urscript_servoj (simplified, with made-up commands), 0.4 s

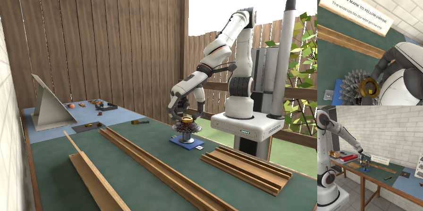R joints -13 -2 124 -50 39 54, 572 55 90, -1 -1 -100, 92 -38 -1, 24, tips 23 35 155, 24 99 156, 9 62 106, -14 57 94, -31 55 84. Torso joints 459. Base. Camera 1059 499 302, -60 -77 -22, -78 62 -2
servoj([-0.2264, -0.0382, 2.1705, -0.8701, 0.6826, 0.9459])
rq_move(210)
set_thumb([0.023, 0.035, 0.155])
set_index([0.024, 0.099, 0.156])
set_middle([0.009, 0.062, 0.106])
set_ring([-0.014, 0.057, 0.094])
set_little([-0.031, 0.055, 0.084])
set_torso([0.459])
set_base([0.000, 0.000, 0.0000])

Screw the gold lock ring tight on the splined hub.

servoj([-0.2337, -0.0376, 2.1679, -0.8911, 0.7066, 1.0049])
rq_move(220)
set_thumb([0.024, 0.040, 0.154])
set_index([0.025, 0.094, 0.155])
set_middle([0.009, 0.061, 0.103])
set_ring([-0.014, 0.057, 0.091])
set_little([-0.030, 0.056, 0.082])
set_base([0.000, 0.000, 0.0003])
